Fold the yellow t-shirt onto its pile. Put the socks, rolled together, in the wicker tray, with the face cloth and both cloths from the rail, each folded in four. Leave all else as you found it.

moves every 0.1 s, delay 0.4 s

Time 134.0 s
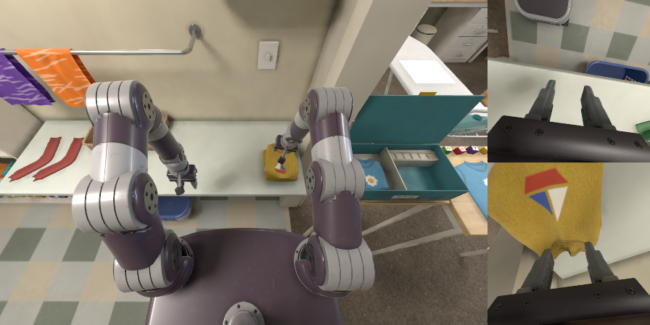C557 R546694390497593537402490516052e548579334 L445686337500600500400500502043e448562316 E500557

hold
R500500499500500500500
hold
hold
R500498500
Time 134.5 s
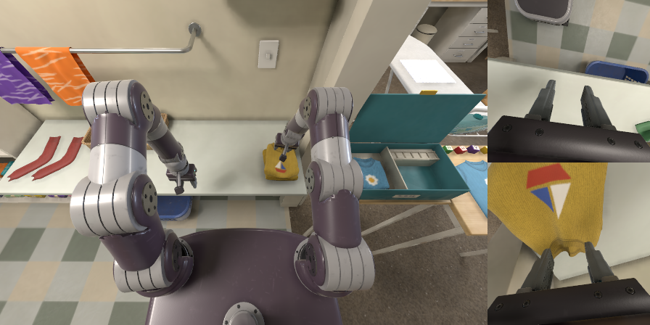C557 R547692391498594534401493513052e548578335 L445684337500600500400500502043e448560315 E500557

R500497503502499500500
R500497506503499500500
R500497508504499500500
R500496510505499500500
R501495512506499499500
R504494513506499498500
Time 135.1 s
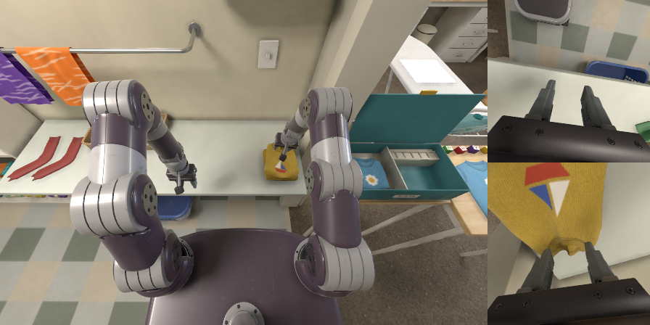C557 R547692392497594535401493512052e548578335 L445684337500600500400500502043e448560315 E500557

R506493513506500497500
R508494512506500496500
R510495511505501494500
R512495509503502493500
R513497505500502492500
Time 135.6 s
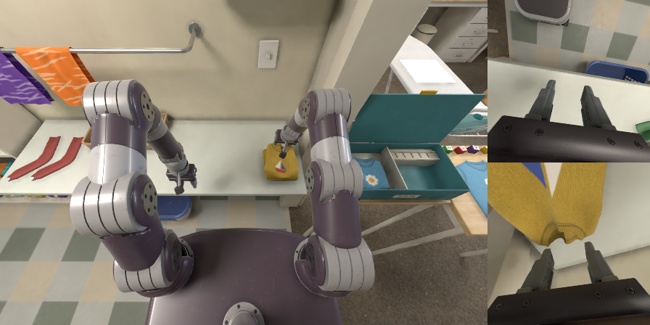C557 R548689399499590543401494510052e548579335 L445684337500600500400500502043e448560315 E500557

R513498502498501492500
R512501498496501493500
R509502494495501495500
R506504490493501496500
R503505488492500497500
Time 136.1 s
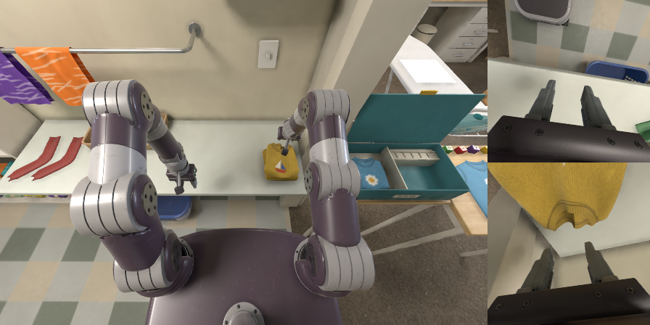C557 R553688404509587549401504512052e548580335 L445684337500600500400500502043e448560315 E500557

R498506487492499500500
R494506487492498502500
R491506488492497503500
R488505489492496505500
R487504490493496506500
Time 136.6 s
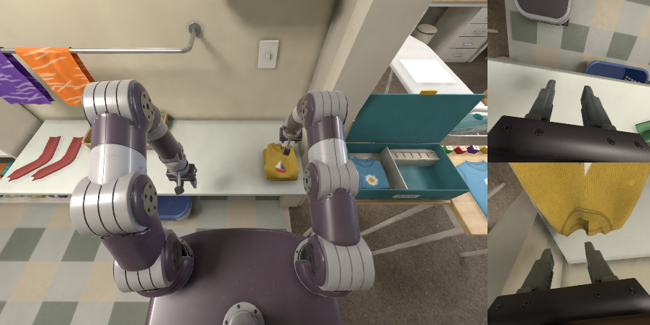C557 R557690401516591539401513511052e548581336 L445684337500600500400500502043e448560315 E500557

R486502492495496506500
R487501494497496505500
R489500496498497505500
R492500497498498504500
R495500498
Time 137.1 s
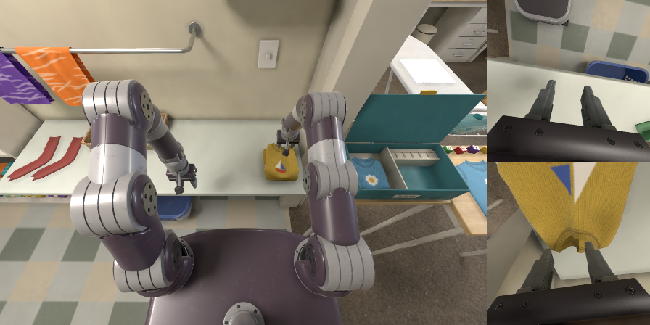C557 R551693396507596527400506504052e547582336 L445684337500600500400500502043e448560315 E500557

R497499498500499501500
R499499499
hold
hold
hold
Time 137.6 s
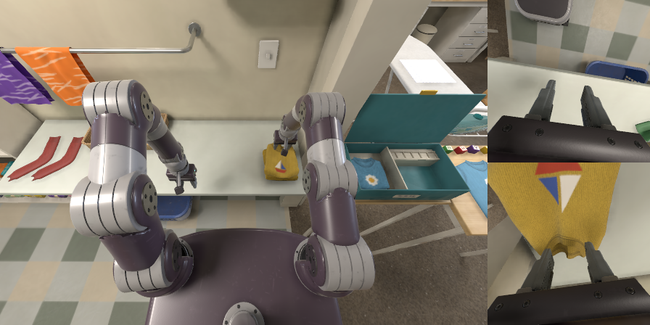C557 R547693395501597524400501500052e547583336 L445684337500600500400500502043e448560315 E500557

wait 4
R501506503
R501514507500500500503
R501517508
R501515507
R501513504
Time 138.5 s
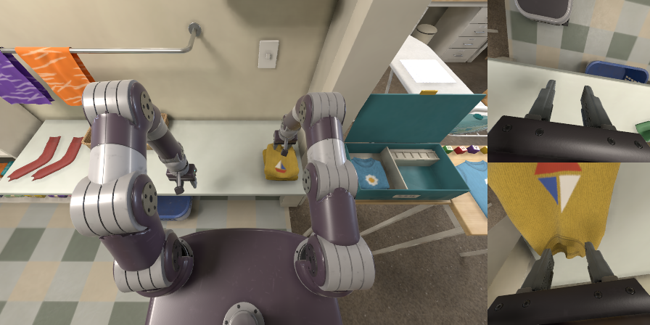C557 R547693395500597524400500500052e547583336 L445684337500600500400500502043e448560315 E500557

R501511502500500501504
R500510500
R500508500
R499507499
R499507499501500500504
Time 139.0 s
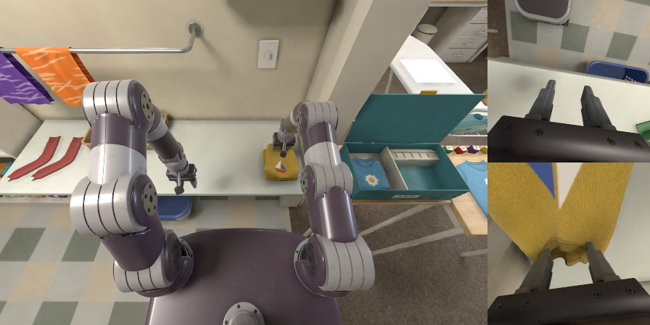C557 R547702398500597524400500500059e547592339 L445684337500600500400500502043e448560315 E500557

R499506499
R499505499500500500504
R499505499
R499505499500500500506
R499505499
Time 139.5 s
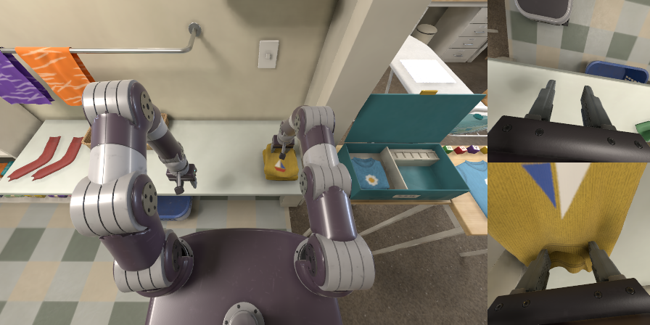C557 R547706399499597524400499500063e548596340 L445684337500600500400500502043e448560315 E500557

R499505498500500499506
R499505498
R498505498499500500507
hold
R498505498500500500506
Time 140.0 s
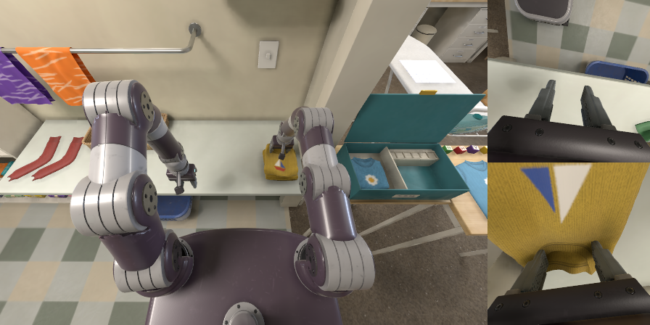C557 R546707400499597524400499500076e547598341 L445684338500600500400500502043e448561316 E500557

hold
R499505498
R499505498
hold
hold
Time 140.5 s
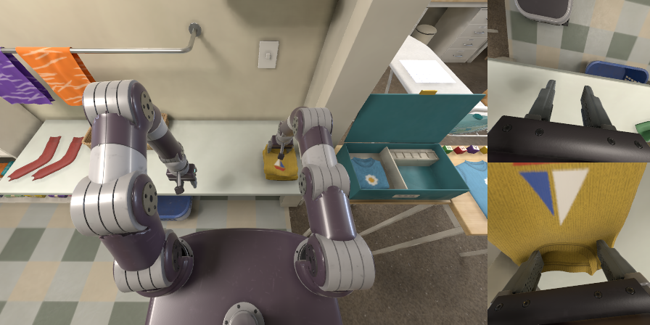C557 R546707400500597524400500500087e547598341 L445684338500600500400500502043e448561316 E500557

R499496497
R499487497499500500503
R500481497500500500500
R501479496
R501482495
R501485494
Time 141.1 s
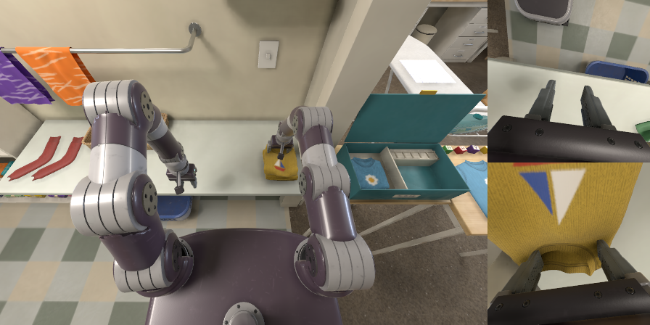C557 R545706399500597524400500500088e546597340 L445684337500600500400500502043e448561315 E500557

R501488492499500500500
R501490489498500500500
R501492483497500500500
R501492477497500500500
R501493473497500500500
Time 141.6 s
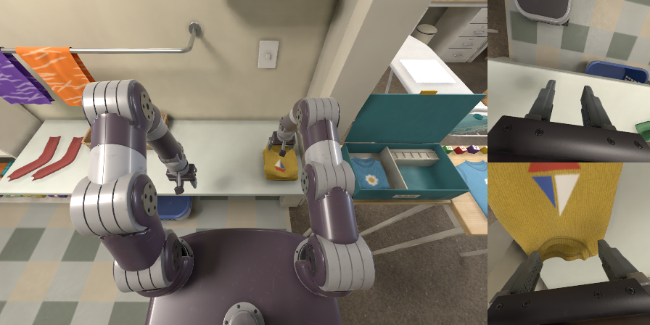C557 R545697397500597524400500500090e547588338 L445684337500600500400500502043e448560315 E500557

R502494469
R502495466497500500500
R502497465
R501498477498500500500
hold
